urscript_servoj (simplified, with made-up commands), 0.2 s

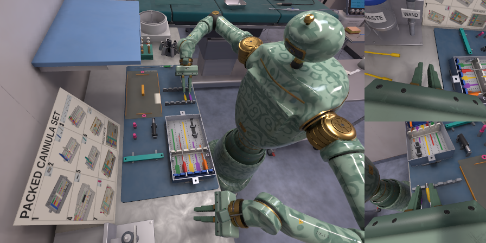R joints 82 90 -79 130 -78 59 -68, 391 -251 88, 16 68 -71, 98 -22 1, 20. L joints 99 73 -87 114 90 -56 -145, 576 299 124, 63 -30 -71, -44 -90 -1, 14. Torso joints 256. Base. Camera 698 327 727, -27 -51 -82, -93 36 9
right: servoj([1.4344, 1.5710, -1.3808, 2.2612, -1.3583, 1.0283, -1.1810])
right: rq_move(209)
left: servoj([1.7208, 1.2711, -1.5214, 1.9959, 1.5634, -0.9814, -2.5231])
left: rq_move(223)
set_torso([0.256])
set_base([0.000, 0.000, 0.0000])

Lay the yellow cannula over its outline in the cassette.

right: servoj([1.4110, 1.6661, -1.3799, 2.1866, -1.2606, 1.1088, -1.4051])
left: servoj([1.7212, 1.2705, -1.5216, 1.9959, 1.5628, -0.9829, -2.5214])
set_base([0.000, 0.000, -0.0001])
